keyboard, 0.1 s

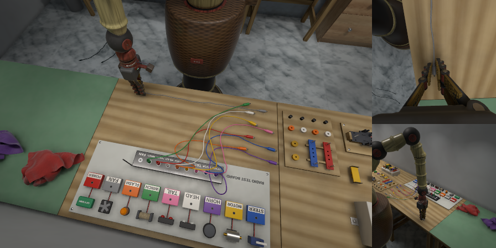R -220 661 482, 0 100 0, -19 0 -98, 11. Base. Camera 680, -1 91 42, 100 1 0

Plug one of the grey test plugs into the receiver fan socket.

> r3 s1 x5
